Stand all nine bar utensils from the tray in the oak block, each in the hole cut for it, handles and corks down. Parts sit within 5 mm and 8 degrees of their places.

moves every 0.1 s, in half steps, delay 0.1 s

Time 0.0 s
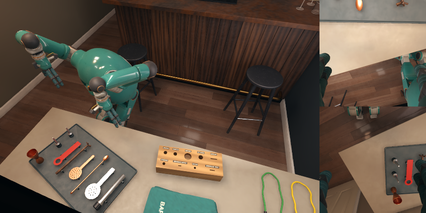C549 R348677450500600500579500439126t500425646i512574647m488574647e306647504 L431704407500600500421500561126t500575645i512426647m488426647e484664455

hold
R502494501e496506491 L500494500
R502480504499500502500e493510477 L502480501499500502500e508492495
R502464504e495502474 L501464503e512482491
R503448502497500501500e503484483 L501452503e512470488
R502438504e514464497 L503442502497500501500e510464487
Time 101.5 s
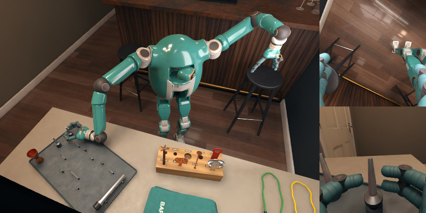C549 R355747413403505524524500597024t500478630i512519631m488519630e418686446 L658686488500600500402500479126t500575645i512426647m488426647e654644561

Rt500501500i500501500m500501500
hold
Rt500503501i500497501m500497501
Rt500505500i500496500
Ri500495500m500495500
Rt500504500i500495500m500495500
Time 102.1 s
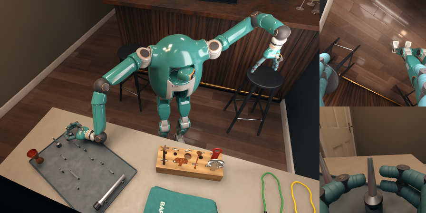C549 R354747414403505524524500597015t500483629i512516630m488516631e418686446 L658686488500600500402500479126t500575645i512426647m488426647e654644561

Rt500503500i500495500m500495500
Rt500503500i500495500m500495500
Rt500503500i500495500m500495500
Rt500499500i500495500m500499500
Ri500498500
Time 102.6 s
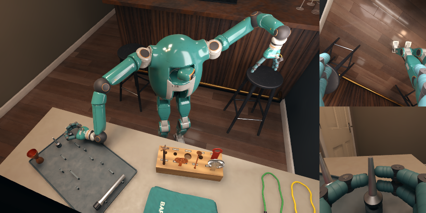C549 R354747414403505524524500597007t500486630i512510631m488511631e418686446 L658686488500600500402500479126t500575645i512426647m488426647e654644561

Rt500502498m500498498
Rt500505497i500499499m500496498
Rt500507497i500498498m500495498
Rt500505497
Rt500505498i500496498m500495498
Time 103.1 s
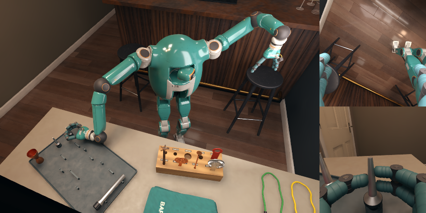C549 R354747414403505524524500597006t500487629i512509630m488510631e418686446 L658686488500600500402500479126t500575645i512426647m488426647e654644561

hold
hold
R500480500
R501458498
R512448491
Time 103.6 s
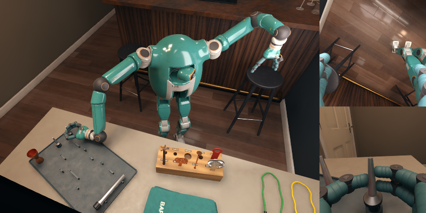C549 R354743413403505524524500597005t500487629i512509630m488510631e417683447 L658686488500600500402500479126t500575645i512426647m488426647e654644561

R530450481501498498500
R557460466502494497500
R579472456504490493500
R602482449504486489500
R615484447505482484500
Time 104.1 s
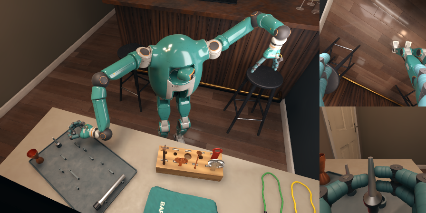C549 R372734404402510517517497598005t500487629i512509630m488510631e419674445 L658686488500600500402500479126t500575645i512426647m488426647e654644560

R621486449505478484500
R622488451503476483500
R623488457503472483500
R624488460501470482500e534472483
R624486464498468485500
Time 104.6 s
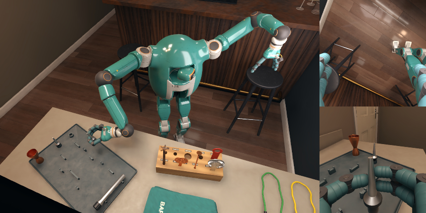C549 R405731391404526494492493599005t500487629i512509630m488510631e427668441 L658686488500600500402500479126t500575645i512426647m488426647e654644560

R626486468495466488500
R627486471494462490500
R626484472492460493500
R624484476489458498500
R624484479489456503500e558484476
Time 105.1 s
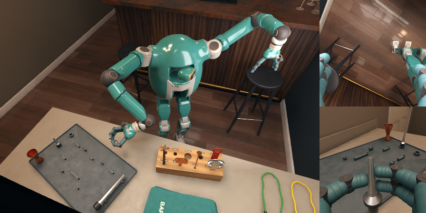C549 R439727382414531459457500590005t500487629i512509630m488510631e438664436 L658686488500600500402500479126t500575645i512426647m488426647e654644560

R626482480487456506500e574472477
R627480482488456509500e578478479
R626480484487456511500e573488483
R625482486488456512500e576492485
R622480486490460513500e589480490
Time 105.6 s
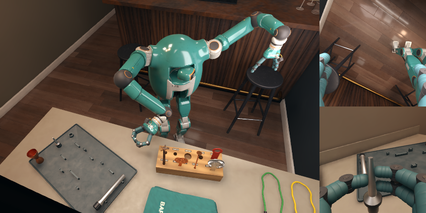C549 R474722376437518425424504565005t500487629i512509630m488510631e458659430 L658686488500600500402500479126t500575645i512426647m488426647e654644560

R618482486490464513500e589482495
R607486489493470512500
R591492491495478509500
R573502495497484505500
R554514495498490503500
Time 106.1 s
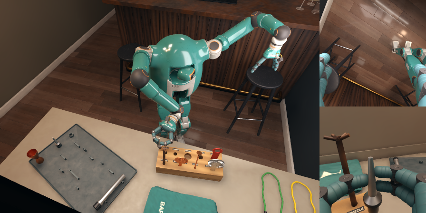C549 R500718373455509411411500545005t500487629i512509630m488510631e475657430 L658686488500600500402500479126t500575645i512426647m488426647e654644560

R530522497
R513524498500498500500
R503516499
R498508499
hold
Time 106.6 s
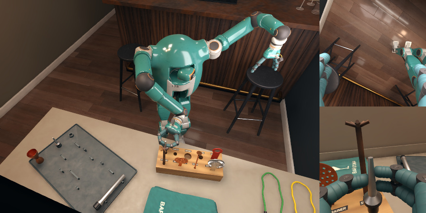C549 R506723373458508410409499542005t500487629i512509630m488510631e481662429 L658686488500600500402500479126t500575645i512426647m488426647e654644561

Ri500496497
hold
hold
R502514504498500503500
R503524507497500505500
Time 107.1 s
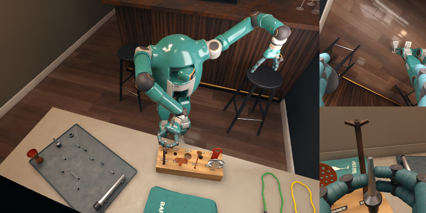C549 R505723373458507410409499542005t500487629i512509630m488510631e481662429 L658686488500600500402500479126t500575645i512426647m488426647e654644561

R502526504
R500520500
R498518499
R500514500
R500514500
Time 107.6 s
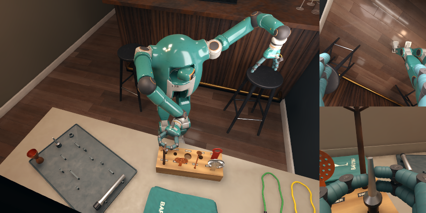C549 R506729373458506410409498542005t500487629i512509630m488510631e483668428 L658686488500600500402500479126t500575645i512426647m488426647e654644561

R500514500
R500508500
R500502500
hold
hold
R500512500
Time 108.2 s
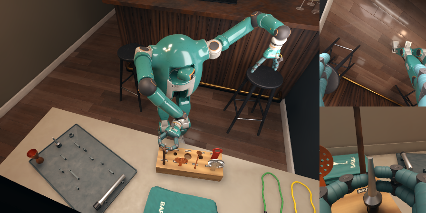C549 R506732373458506409409498542005t500487629i512509630m488510631e484670428 L658686488500600500402500479126t500575645i512426647m488426647e654644561

R500522500
R500524500
R500518500
hold
hold
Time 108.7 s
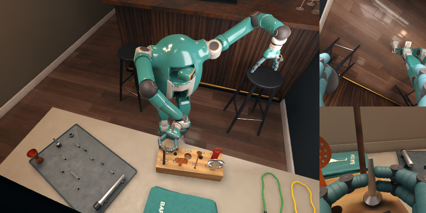C549 R506736373458506409409498542005t500487629i512509630m488510631e485673428 L658686488500600500402500479126t500575645i512426647m488426647e654644561

hold
Rt500502500i500498499m500497499
Rt500500501i500499500m500499500
Rt500498500i500501500m500502500
Rt500497499i500503500m500503500
Rt500496499i500504500m500504500
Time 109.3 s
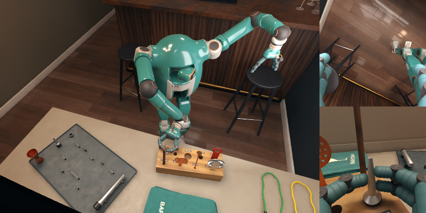C549 R506736373458506409409498542007t500485630i512509630m488511631e485673428 L658686488500600500402500479126t500575645i512426647m488426647e654644561

Rt500496500i500506500m500506500
Rt500498500i500505500
Ri500504500
hold
Rm500500499
